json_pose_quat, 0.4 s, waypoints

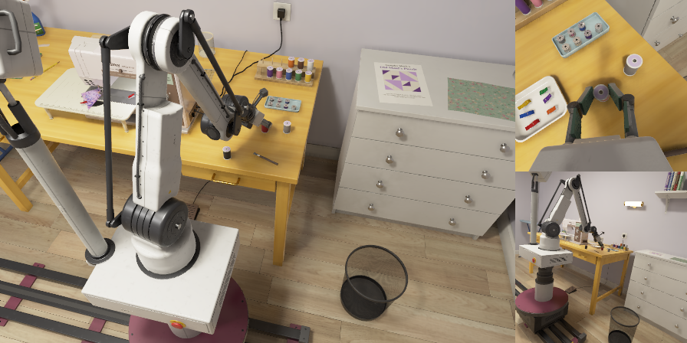R 623 -169 781, 59 -29 -75, -44 -90 0, 29. Base. Camera -448 -396 1740, 64 15 -75, 23 -97 -1
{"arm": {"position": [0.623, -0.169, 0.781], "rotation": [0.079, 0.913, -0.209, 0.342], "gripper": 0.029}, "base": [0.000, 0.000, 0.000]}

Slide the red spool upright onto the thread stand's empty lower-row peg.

{"arm": {"position": [0.646, -0.163, 0.836], "rotation": [0.076, 0.915, -0.201, 0.342], "gripper": 0.021}}
